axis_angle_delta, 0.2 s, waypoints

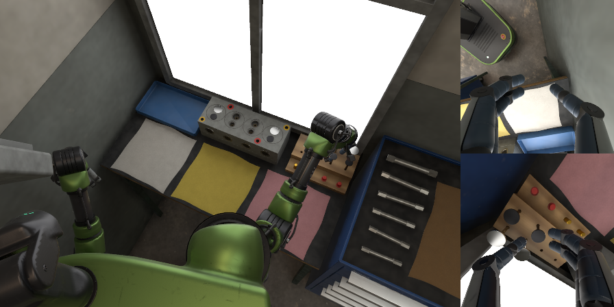R 485 -578 129, 0 0 -100, -25 97 0, 35, tips 0 -26 146, 12 25 147, -12 26 147. L 469 268 164, 0 0 -100, 76 64 0, 40, tips 0 29 146, 12 -28 147, -12 -28 147. Base. Camera -28 -263 1247, 44 4 -90, -6 -100 -7

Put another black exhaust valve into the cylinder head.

right position: -0.1 0.0 -0.7; gripper: 3.5; thumb: 0.0 0.0 0.0; index: 0.0 -0.1 0.0; middle: 0.0 0.0 0.0
left position: 0.0 0.0 0.0; gripper: 4.0; thumb: 0.0 0.0 0.0; index: 0.0 0.0 0.0; middle: 0.0 0.0 0.0
base: 0.0 0.0 0.0
